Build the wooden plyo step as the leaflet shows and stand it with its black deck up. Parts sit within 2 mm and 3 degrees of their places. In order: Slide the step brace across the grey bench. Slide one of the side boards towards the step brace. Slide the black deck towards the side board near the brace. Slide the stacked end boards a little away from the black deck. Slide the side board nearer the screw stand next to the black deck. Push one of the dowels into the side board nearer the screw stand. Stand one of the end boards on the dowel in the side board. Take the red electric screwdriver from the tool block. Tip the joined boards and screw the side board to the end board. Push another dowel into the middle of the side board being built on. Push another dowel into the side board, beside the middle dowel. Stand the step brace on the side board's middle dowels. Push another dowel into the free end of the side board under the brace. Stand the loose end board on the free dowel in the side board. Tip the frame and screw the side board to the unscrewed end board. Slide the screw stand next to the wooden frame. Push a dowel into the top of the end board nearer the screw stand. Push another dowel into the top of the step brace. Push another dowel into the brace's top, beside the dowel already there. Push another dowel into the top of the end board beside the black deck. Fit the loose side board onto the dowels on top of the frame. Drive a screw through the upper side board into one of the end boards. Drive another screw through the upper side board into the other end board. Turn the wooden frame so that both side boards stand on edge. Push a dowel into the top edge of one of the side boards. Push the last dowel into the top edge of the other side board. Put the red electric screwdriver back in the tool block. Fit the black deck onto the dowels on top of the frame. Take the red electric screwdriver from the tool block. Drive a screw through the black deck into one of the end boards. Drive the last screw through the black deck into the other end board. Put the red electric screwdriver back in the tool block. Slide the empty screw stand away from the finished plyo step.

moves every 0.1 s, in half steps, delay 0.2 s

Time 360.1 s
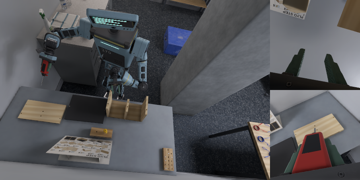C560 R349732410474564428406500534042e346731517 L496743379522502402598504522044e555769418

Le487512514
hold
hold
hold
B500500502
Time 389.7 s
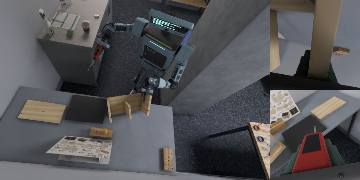C560 R446723458455557431416500554042e467727565 L569785377492557418600503493021e645778434

hold
L497498503505498494500
L494498502503488495500
L494496500501484496500
L493494498497482499500
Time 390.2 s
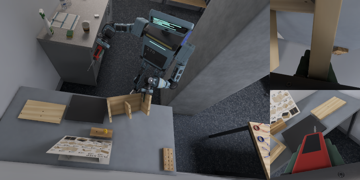C560 R446723458455557431416500554042e467727565 L569785377496557418600502496021e644778434

L493494498497482499500
L496494499499482498500
L500494500499482498500
L507496502499482498500
L520494504499486498500
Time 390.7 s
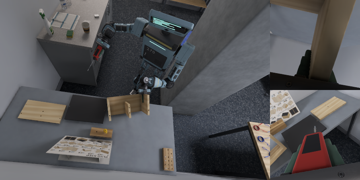C560 R446723458455557431416500554042e467727565 L567785377511555417599502514018e634777435

L532492507
L540494508501496502500e529512512
L540494508e527516525
L536494508501498502500e526514523
L532494507e522512523
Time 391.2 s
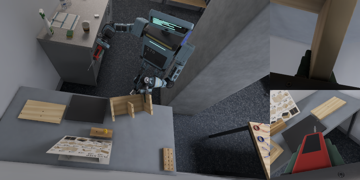C560 R446723458456557431416500554042e467727565 L575785378518556419598500522018e636779439

L519496507e512508517
hold
L501494502
hold
L502496499503500501500
L504496486509500503500
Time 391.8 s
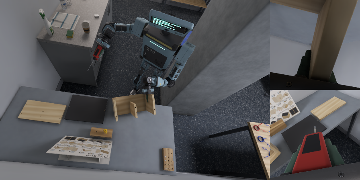C560 R446723458455557431416500554042e467727565 L579785379518556419598500522018e639780442

L508498472521500506500
L508498466525500507500
L508498466527498506500
L508498464526500504500
L508500464526500504500
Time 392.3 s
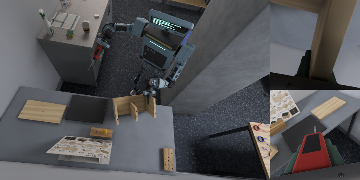C560 R446723458455557431416500554042e467727565 L581786372515569430598501522018e636778437

L508502466527500506500
L510502465527500506500
L508504466525500505500
L508504466525500505500
L510506465525500505500
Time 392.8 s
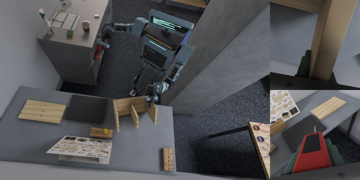C560 R446723458455557431416500554042e467727565 L583787362510587452597501522018e631773429

L510508465525500505500
L510508465525500505500
L509508468525500505500
L509510468522502504500
L509510468520502504500
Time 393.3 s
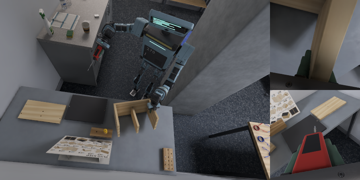C560 R446723458455557431416500554042e467727565 L585791353504598479597501523018e627765419

L510510472520500504500
L509510474518500503500
L510510478513502502500
L509506482509502501500
L507500489503500501500
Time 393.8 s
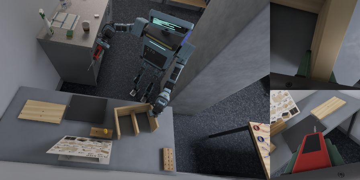C560 R446723458455557431416500554042e467727565 L587797345498600504597501523018e624753409

L503496497500500500500
hold
hold
R508508491502496512500
R517520482504490526500
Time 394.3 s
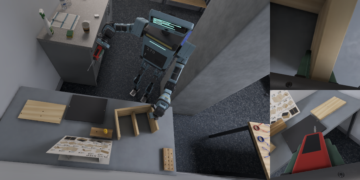C560 R446723458455557431416500554042e467727565 L587798344497600506598502522018e624752408

R530530474508484537500
R538534467509480548500
R546534465507478550500
R554534464508478552500
R557532467508480552500
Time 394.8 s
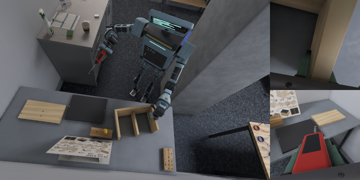C560 R452731451448546428415469542042e468732562 L587798344497600506598502522018e624752408

R559532469508480552500
R562532470508480552500
R564532471509480554500
R567532473509480554500
R567530475509480554500
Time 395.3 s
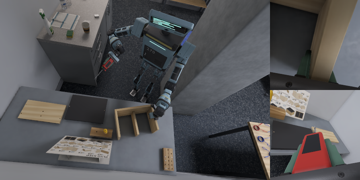C560 R469741442445525420435427522042e472744556 L587798344497600507598502522018e624752408

R570530476510482551500
R572530477510482551500
R575528478509482554500
R576526480509482554500e515522481
R581528483510480553500
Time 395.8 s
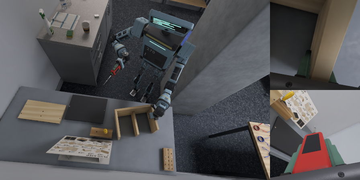C560 R490751434453505412482402504042e480757551 L587798344497600506598502522018e624752408

R579528486508482552500
R582528487508482552500
R584530486509482554500
R584530488509482554500
R586532492508482552500e511512476
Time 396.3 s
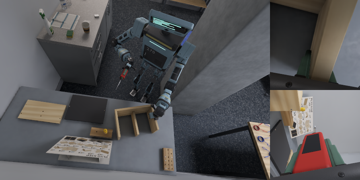C560 R513760429471493405534406497042e485763545 L587798344497600507598502522018e624752408

R584534494506482553500e509510474
R586536494507480555500
R587538496508482552500
R587540498506482553500
R585542498504482553500
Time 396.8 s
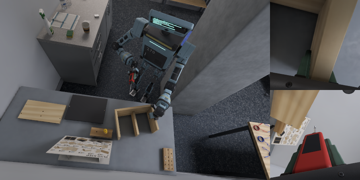C560 R537770427492491401576435500042e489767538 L587798344497600507598502522018e624752408

R584546501504482553500e517510467
R583548503504482553500e516508465
R582546501504482553500
R577542491502484547500
R569534478500484540500
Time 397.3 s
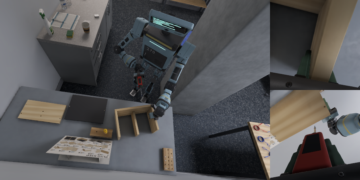C560 R558782427511495401596476512042e493770531 L587798344497600507598502522018e624752408

R544520467499490523500
R522506462500496508500
R507500475
hold
R499498503
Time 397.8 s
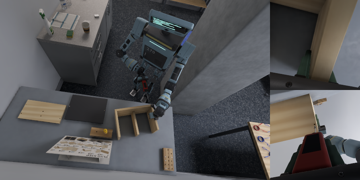C560 R570789419521500402598500521042e500772520 L587798344497600507598502522018e624752408

hold
hold
hold
R502496487
R504494472
R504494472
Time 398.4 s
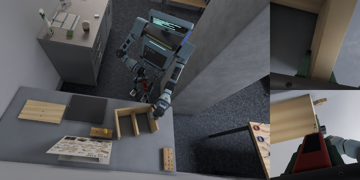C560 R570789419521500402598500521042e501772519 L587798344497600507598502522018e624752408

R504496478
R503496484e505496482
R504498486e503496482
R504498486
R503498484
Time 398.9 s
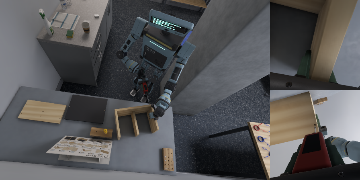C560 R571788412521500402598500521042e502772514 L587798344497600507598502522018e624752408

R503498482
R503498484
R503498491
hold
hold
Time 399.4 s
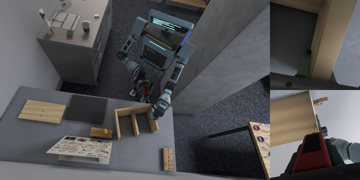C560 R572788408521500402598500521042e504772511 L587798344497600507598502522018e624752408

hold
hold
R501498497 L499496504
R503498491 L499496511
R503498489 L498496513
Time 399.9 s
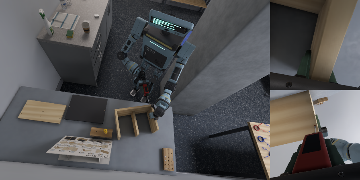C560 R572788408521500402598500521042e504772511 L587798344497600506598502522018e624752408

R502498493 L497496511
R503496495
R502496493
hold
hold
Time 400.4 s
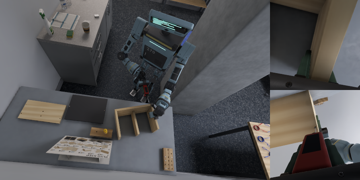C560 R573788406521500402598500521042e505772510 L587797345497600506597501523018e624753409

R501496491
hold
R501494491
hold
R501494489
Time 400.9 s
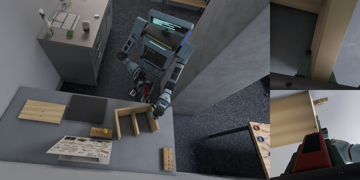C560 R573788406521501402598500521042e505772510 L587798345497600506597501523018e624753409

hold
hold
R503496489
hold
hold
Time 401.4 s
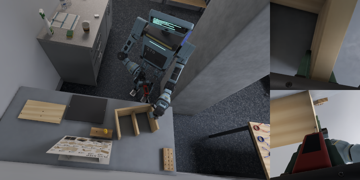C560 R573788406521501402598500521042e505771510 L587798345497600506597501523018e624753409

R501494491
hold
hold
hold
hold
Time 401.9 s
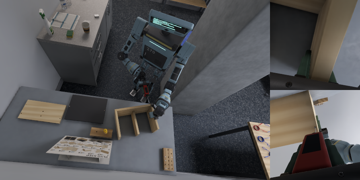C560 R573788406521501402598500521042e505772509 L587798345497600506597501523018e624753409

hold
hold
hold
hold
hold
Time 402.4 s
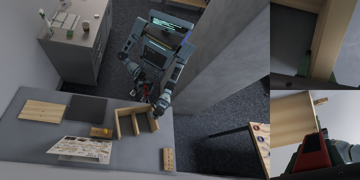C560 R573788405521501402598500521042e505772509 L587797345497600506597501523018e624753409

hold
hold
hold
hold
hold
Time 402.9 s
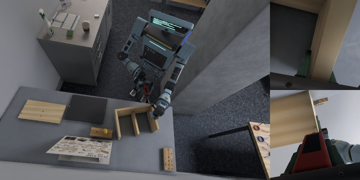C560 R573788405521501402598500521042e505771509 L587798345497600506597501523018e624753409

hold
hold
hold
hold
hold
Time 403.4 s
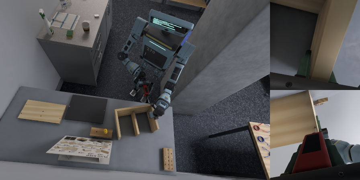C560 R573788405521501402598500521042e505771509 L587798345497600506597501523018e624753409

hold
hold
hold
hold
hold
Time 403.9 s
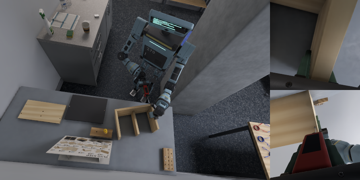C560 R573788405521501402598500521042e505771509 L587798345497600506597501523018e624753409

hold
hold
hold
hold
hold
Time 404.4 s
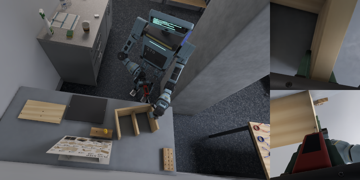C560 R573788405521501402598500521042e505771509 L587798345497600506597501523018e624753409

hold
R501496491
hold
R501494491
R501494489
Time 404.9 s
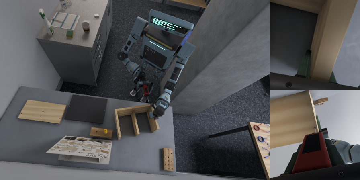C560 R573788405521500402598500521042e506772509 L587798345497600506597501523018e624753409

hold
hold
R503494489
hold
hold
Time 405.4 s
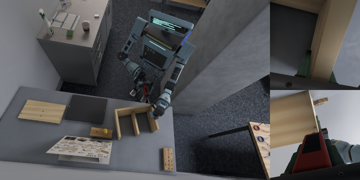C560 R573788405521501402598501521042e505771509 L587798345497600506597501523018e624753409

R502494487
hold
hold
R502494487
hold
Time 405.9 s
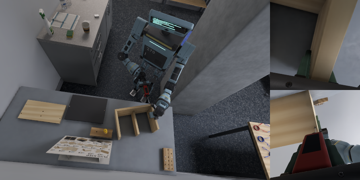C560 R573788405521501402598501521042e506771509 L587798345497600506597501523018e624753409

R502494487
hold
R502494485
hold
hold
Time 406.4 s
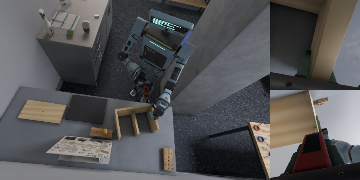C560 R573789404521500402598501521042e506772509 L587798345497600506597501523018e624753409

R502494485
hold
R502494485
R502494485
R502494485
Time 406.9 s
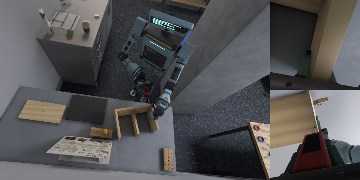C560 R573789404521500402598501521042e506771508 L587798345497600506597501523018e624753409

R502494485
R503494484
R503494482
hold
hold
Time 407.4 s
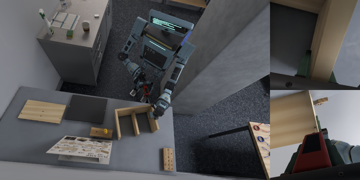C560 R573789404521500402598501521042e506771508 L588798344497600506597501523018e624753409

R501494483
hold
hold
R503494482
hold
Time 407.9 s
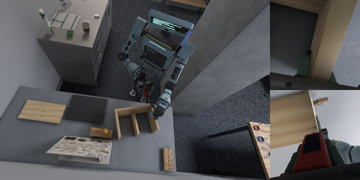C560 R573789403521500402598501521042e506771508 L588798344497600506597501523018e624753409

hold
hold
hold
hold
hold
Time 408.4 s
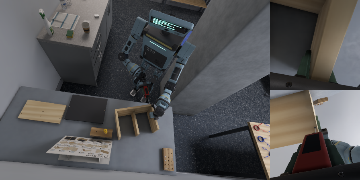C560 R574789403521500402598501521042e507771508 L588798344497600506597501523018e624753409

hold
hold
hold
hold
hold
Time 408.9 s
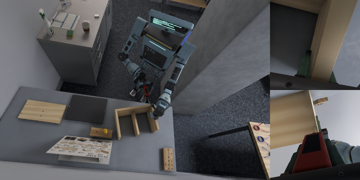C560 R574789403521500402598501521042e507771507 L588798344497600506597501523018e624753409

hold
hold
hold
hold
hold
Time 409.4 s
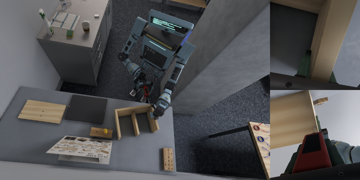C560 R574789403521500402598501521042e507771507 L588798344497600506597501523018e624753409

hold
hold
hold
hold
R502494485
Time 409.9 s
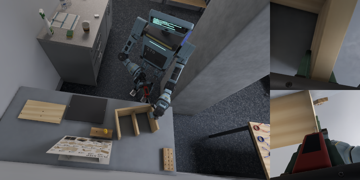C560 R574789403521500402598501521042e507771507 L588798345498600506597501523018e624753409

hold
hold
hold
hold
hold
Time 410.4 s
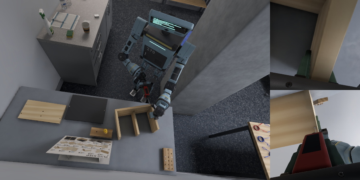C560 R574789403521500402598501521042e507771507 L588798344498600506597501523018e624753409

hold
hold
hold
hold
hold
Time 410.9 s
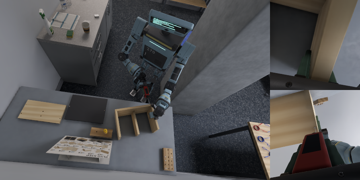C560 R574789402521500402598501521042e507771507 L588798344498600506597501523018e624753409

hold
R502494485
hold
hold
hold
